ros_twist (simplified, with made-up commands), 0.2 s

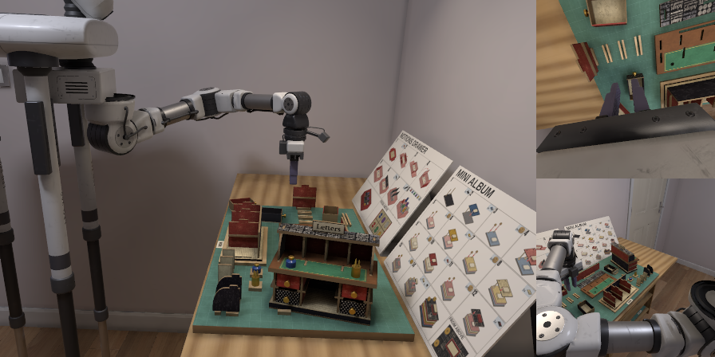R 753 -43 145, 1 0 -100, -17 -99 0, 21. Base. Camera 480 -1208 506, 16 94 -29, 99 -16 3

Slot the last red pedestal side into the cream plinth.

twist: {linear: {x: 0.135, y: 0.168, z: -0.031}, angular: {x: -0.01, y: 0.04, z: 0.00}}
gripper: {position: 0.021}
cmd_vel: {linear: {x: 0.000, y: 0.000}, angular: {z: 0.00}}
